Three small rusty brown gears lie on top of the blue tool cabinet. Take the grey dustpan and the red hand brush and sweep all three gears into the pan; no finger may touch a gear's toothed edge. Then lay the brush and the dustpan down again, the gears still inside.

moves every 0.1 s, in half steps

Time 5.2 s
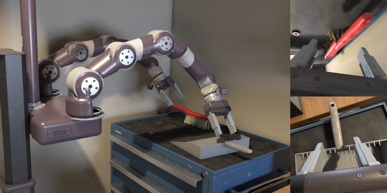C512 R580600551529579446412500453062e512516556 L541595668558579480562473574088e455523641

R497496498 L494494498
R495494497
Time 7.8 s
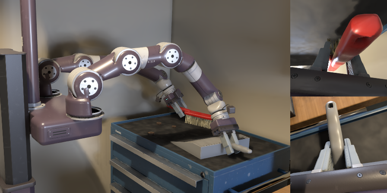C512 R586615541529579446412500453026e519526551 L552611664558579480562473574036e463546640

R496458500 L490464493498500499500
R497446501 L488454492
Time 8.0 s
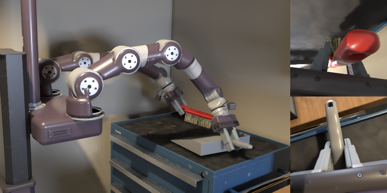C512 R586610541529578445412500452026e518524551 L552607663558579480562473574036e462541639

R497450501 L485460493
R496468500 L489474495
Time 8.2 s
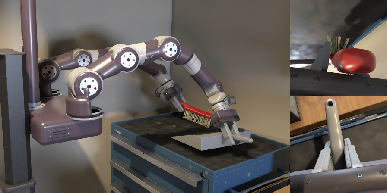C512 R586606541529578445412500452026e517520551 L551604663558579480562473574036e462537639

R496486500
hold
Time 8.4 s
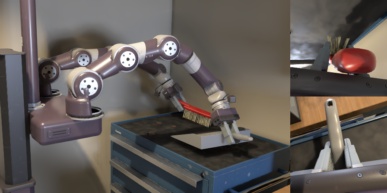C512 R586605540529578445412500453026e517520551 L551603663558579480562474574036e461536639

L497496501
R494496501 L494496498
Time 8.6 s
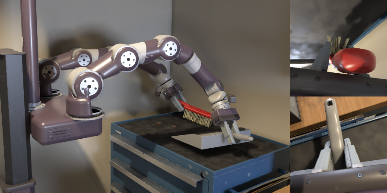C512 R586605540529578445412499453026e517520551 L551603663557579480562474574036e461536639

R480492501504504500500 L486500496494496498500
R461490501504508500500 L479504491489492498500
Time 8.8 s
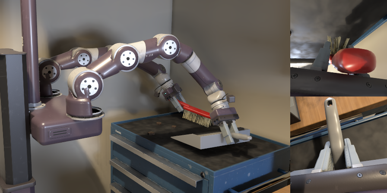C512 R584605541528579445411500454026e516519551 L550604662558579479561475576036e461535639

R443502504502514501500 L473508490485490497500
R435518505502518501500 L467512488482490498500
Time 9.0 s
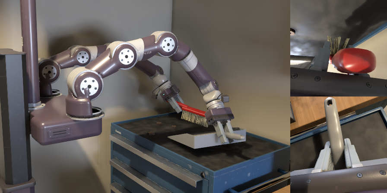C512 R578606541525579444409500459026e514516551 L547605661560577477558479579036e460532639

R447534504500514500500 L467514488479488499500
R469540504497506501500 L467514488479488499500
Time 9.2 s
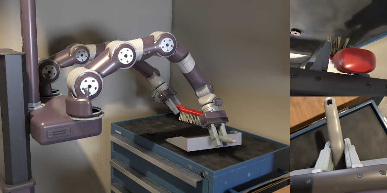C512 R574610542523579443407501463027e514517553 L544607660561575474554485583036e459531640

R486536500 L468516487481488500500
R494526498497500501500 L473516487484490499500
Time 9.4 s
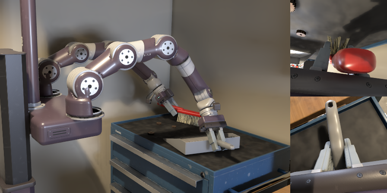C512 R573613542523579443407501464027e514519554 L542609658562573472550490586036e457530640

R497512498 L481518493488494500500
L491520496496498500510
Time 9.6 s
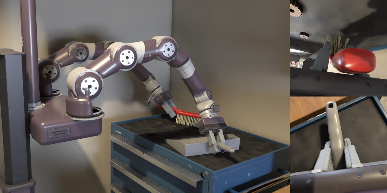C512 R573615542523579442407501464026e515521554 L540611658563572471549493587036e457530641

L496514500500498500508
hold
